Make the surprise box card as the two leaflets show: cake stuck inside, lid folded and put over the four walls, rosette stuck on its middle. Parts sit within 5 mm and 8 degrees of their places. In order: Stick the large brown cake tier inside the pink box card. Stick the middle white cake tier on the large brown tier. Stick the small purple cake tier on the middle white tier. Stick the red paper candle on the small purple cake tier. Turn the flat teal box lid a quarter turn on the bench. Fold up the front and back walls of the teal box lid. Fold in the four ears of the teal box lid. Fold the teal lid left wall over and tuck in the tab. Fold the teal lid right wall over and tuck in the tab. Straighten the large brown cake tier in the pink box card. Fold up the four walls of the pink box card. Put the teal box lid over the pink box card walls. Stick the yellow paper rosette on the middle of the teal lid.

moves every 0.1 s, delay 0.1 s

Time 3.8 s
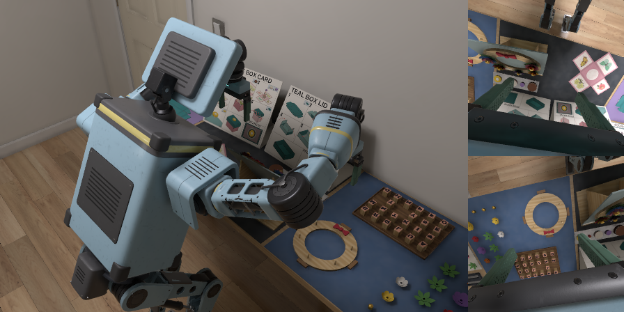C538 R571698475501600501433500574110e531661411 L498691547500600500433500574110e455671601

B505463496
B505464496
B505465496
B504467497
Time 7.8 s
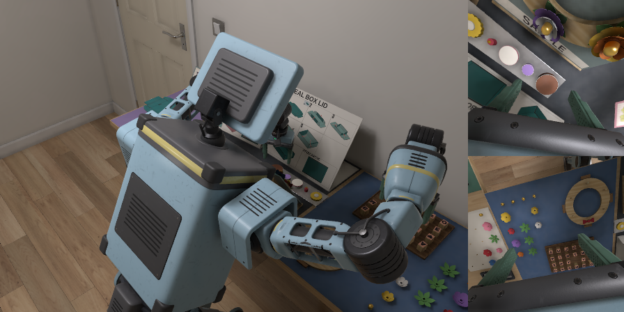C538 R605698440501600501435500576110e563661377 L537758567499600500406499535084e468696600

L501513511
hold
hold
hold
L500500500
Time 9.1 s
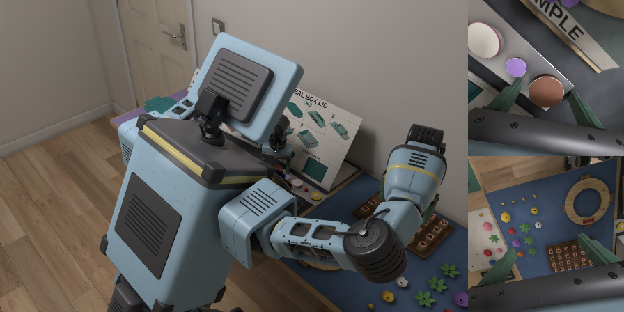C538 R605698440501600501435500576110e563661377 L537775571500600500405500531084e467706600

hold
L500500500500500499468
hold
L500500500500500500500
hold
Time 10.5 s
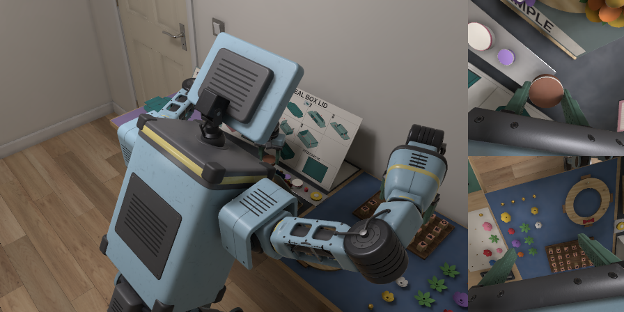C538 R605698440501600501435500576110e563661377 L528765577500600500407500538054e456701605

L457500527500510501500e453497510
L457500526500510501500e450496508
L456500526500510500500e451498504
L454501524499511500500
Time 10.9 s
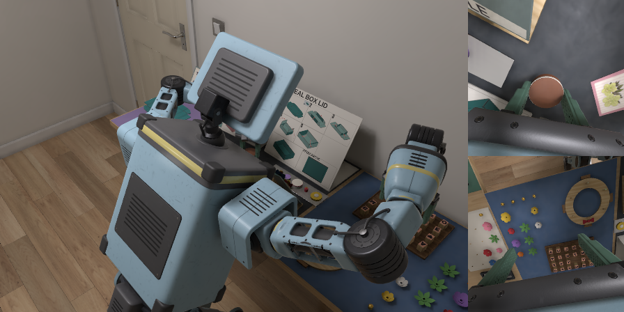C538 R605698440501600501435500576110e563661377 L510764588500600500414500551054e436700609

L454499521500511500500
L452501517500510501500
L451500514500510501500
L451500513500510501500
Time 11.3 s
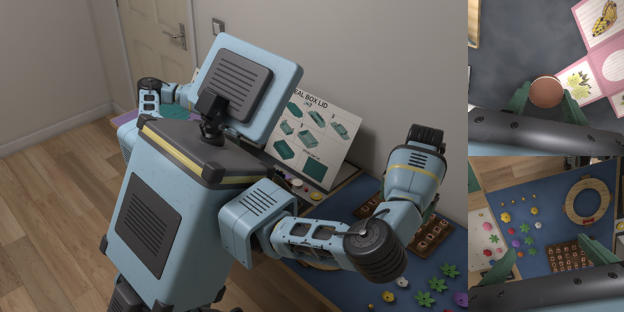C538 R605698440501600501435500576110e563661377 L489765597500600500423500564054e413701607

L450500513500510500500
L451500512500510500500
L452500511500510500500
L459504510500508501500
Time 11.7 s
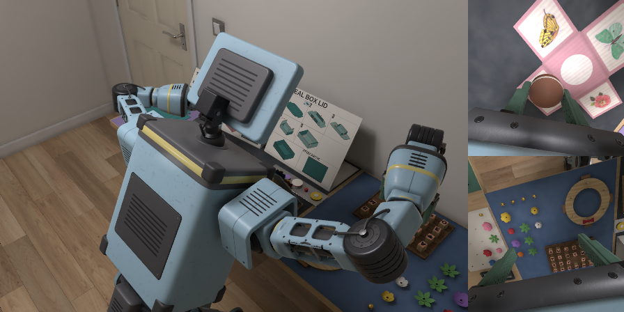C538 R605698440501600501435500576110e563661377 L468765602501600500434500575054e391702599

L472511507500505501500
L486513504500503501500
hold
L499502500
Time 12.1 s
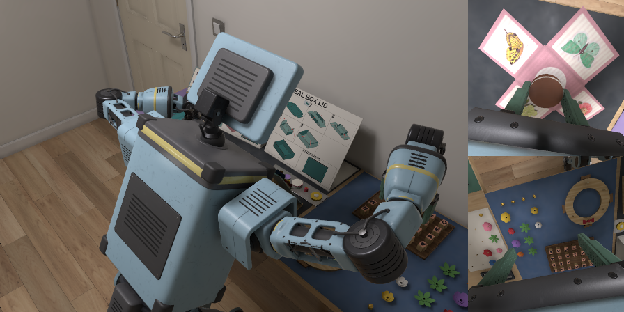C538 R605698440501600501435500576110e563661377 L455768604500600500441500581054e379703592

L500500500500500500500
hold
hold
L499509502
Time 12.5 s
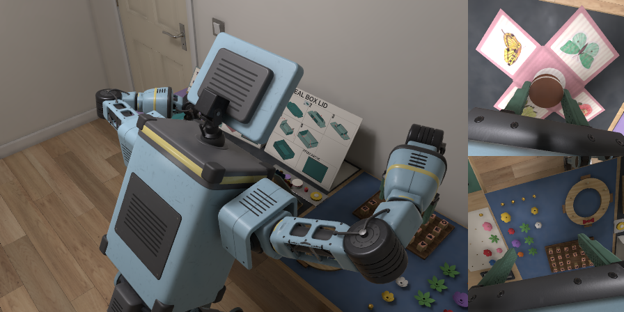C538 R605698440501600501435500576110e563661377 L455769604500600500441500581054e379703592

L497517505
L497519504
L499515502
L500509500
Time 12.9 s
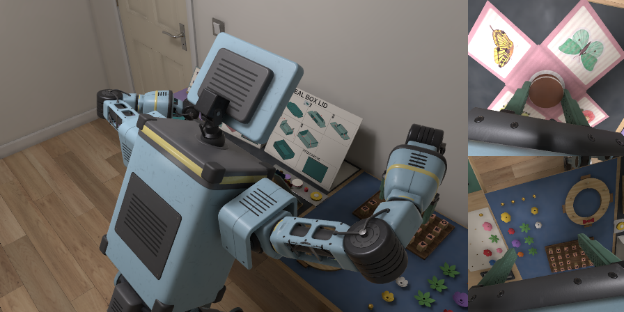C538 R605698440501600501435500576110e563661377 L454775606500600500441500581054e380703592

L500503500
hold
hold
L500500500
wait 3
L500500500500500500516
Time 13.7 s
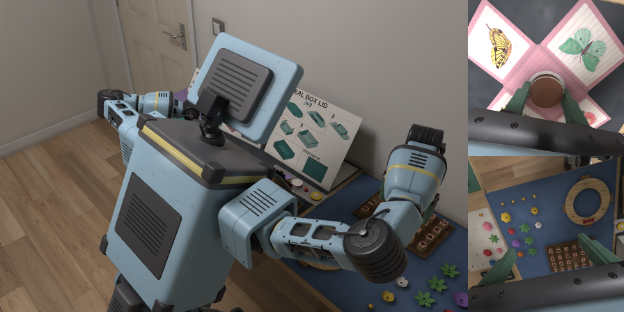C538 R605698440501600501435500576110e563661377 L454776606500600500441500581054e380703592

hold
hold
hold
L500495500
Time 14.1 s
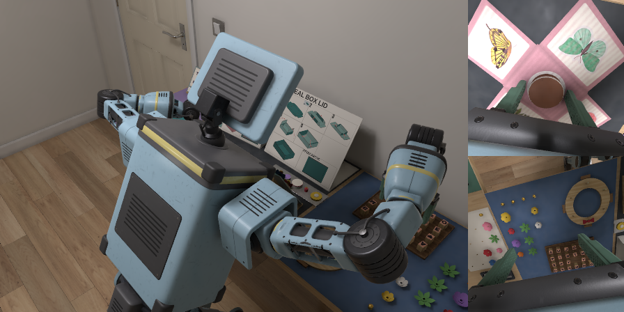C538 R605698440501600501435500576110e563661377 L454776606500600500441500581070e380703592

L501484499500499500500
L508474496500496500500
L521472490500489500500
L534478485500482500500
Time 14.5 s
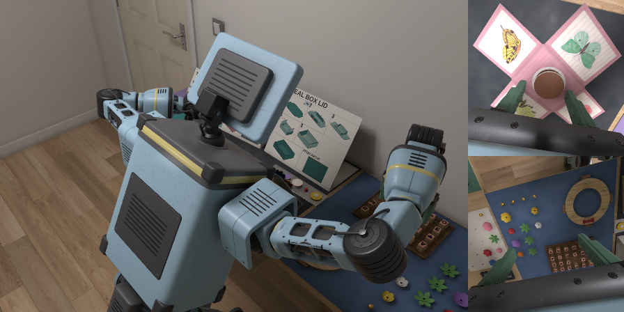C538 R605698440501600501435500576110e563661377 L456768605500600500437500578070e380703592

L542489481500478500500
L546497479500476500500
L547500477500475500500e550498521
L547501477500474500500
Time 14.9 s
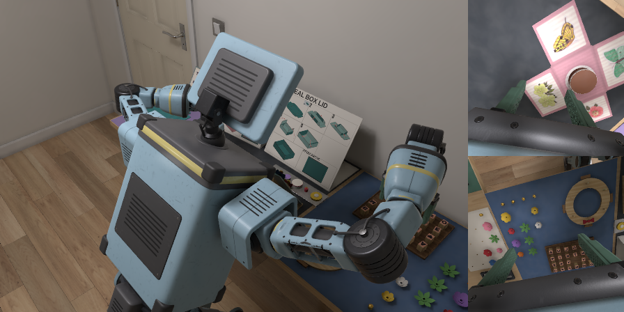C538 R605698440501600501435500576110e563661377 L475764597500600500415500553070e395703601

L547500478500474500500
L548500477500476499500
L547500478500480499500
L547500478500484500500
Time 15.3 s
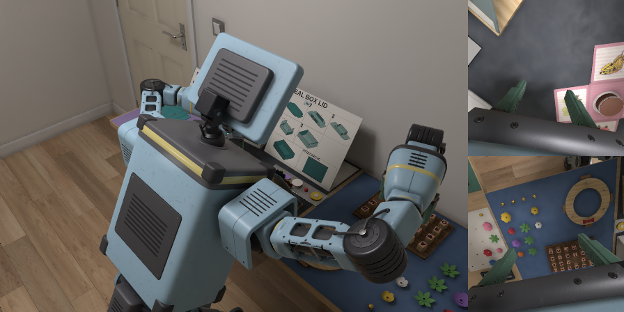C538 R605698440501600501435500576110e563661377 L495764587500600500402500520070e418703608

L547500478500489500500e554498498
L548500478500494499500
L548500478500497499500
L546500477
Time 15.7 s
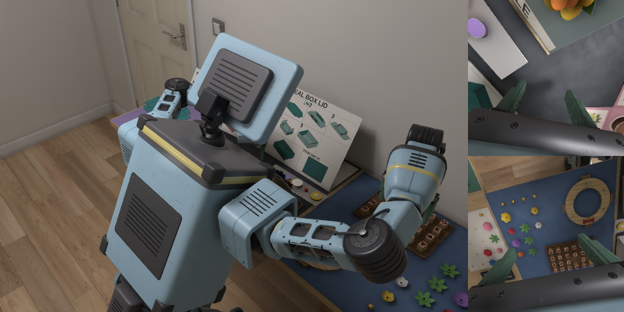C538 R605698440501600501435500576110e563661377 L516764578500600500400500506070e442703608

L546500475
L544500473
L542500469
L541500466e544498475
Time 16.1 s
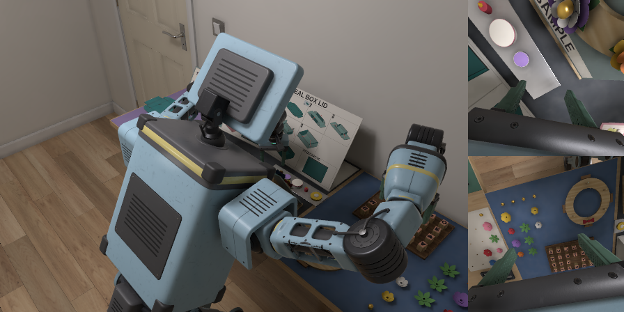C538 R605698440501600501435500576110e563661377 L536764568500600499400500505070e463704602

L539500465
L535500467
L528500472
L520500480
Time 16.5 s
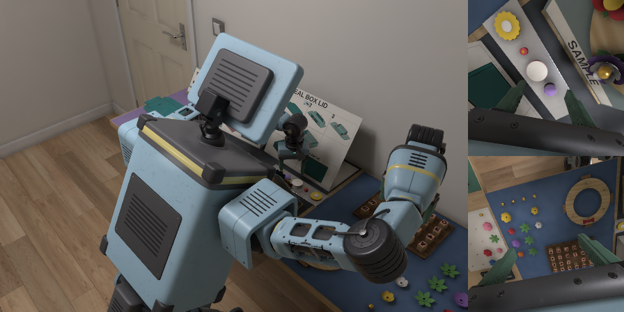C538 R605698440501600501435500576110e563661377 L552764554499600499400499505070e482704591

L510500491
hold
hold
hold
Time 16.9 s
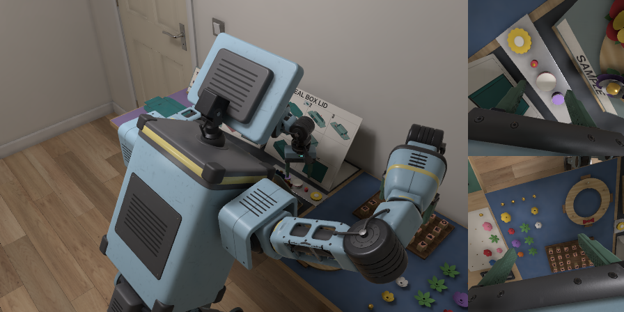C538 R605698440501600501435500576110e563661377 L556764550500600499400500505070e487704586

L500511500
L500522500
L499527500
L500523500
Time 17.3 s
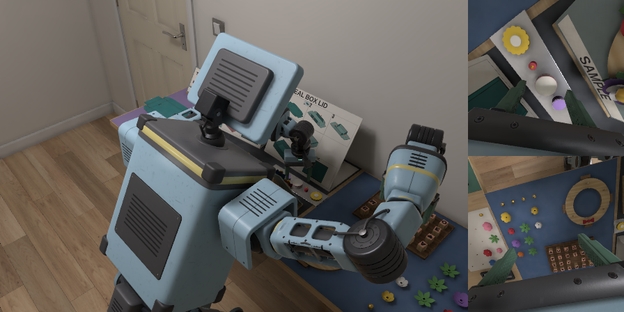C538 R605698440501600501435500576110e563661377 L556770550500600499400500505070e487707586

L500513500
L500504500
L500500500501500500500
hold
